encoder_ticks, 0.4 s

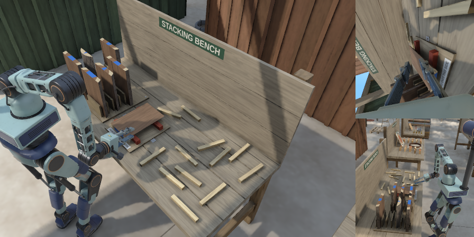R joints 90 67 -3 117 90 72 -97, 274 -359 112, 94 -1 -35, -35 -5 -94, 31. Torso joints 447. Base. Camera -442 -1054 1144, 63 36 -69, 51 -86 1
3075,2810,2016,3375,3075,2871,946,31,447,0,0,2048

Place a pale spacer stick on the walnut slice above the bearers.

3075,2810,2016,3375,3076,2871,946,31,447,-11,-63,2049
